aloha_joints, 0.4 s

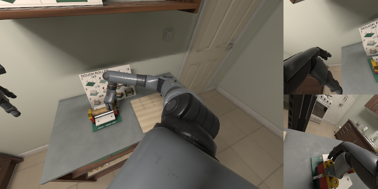R joints 32 57 -33 89 101 -86 -86, 517 -272 132, 1 1 -100, -33 94 0, 29, tips 17 24 123, 26 69 125, 6 70 125, -13 40 67. L joints 92 57 -67 92 -107 79 -124, 604 58 430, 0 0 -100, -100 0 0, 96, tips 17 13 122, 29 -106 123, 6 -107 125, -18 -107 121. Torso joints 756. Base. Head -53 47. Camera 99 -64 710, 41 -54 -73, -80 -61 0
[1.607, 1.002, -1.168, 1.606, -1.874, 1.381, -2.164, 1.00, 0.017, 0.013, 0.122, 0.029, -0.106, 0.123, 0.006, -0.107, 0.125, -0.018, -0.107, 0.121, 0.554, 0.994, -0.579, 1.546, 1.764, -1.502, -1.497, 0.30, 0.017, 0.024, 0.123, 0.026, 0.069, 0.125, 0.006, 0.070, 0.125, -0.013, 0.040, 0.067, 0.756, 0.000, 0.000, 0.000, -0.920, 0.820]

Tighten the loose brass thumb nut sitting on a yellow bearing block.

[1.609, 1.001, -1.168, 1.608, -1.874, 1.383, -2.162, 1.00, 0.017, 0.013, 0.122, 0.029, -0.106, 0.123, 0.006, -0.107, 0.125, -0.018, -0.107, 0.121, 0.723, 0.881, -0.698, 1.382, 1.720, -1.795, -1.904, 0.30, 0.017, 0.024, 0.123, 0.025, 0.069, 0.125, 0.006, 0.070, 0.125, -0.013, 0.040, 0.067, 0.756, 0.000, 0.000, 0.000, -0.920, 0.820]
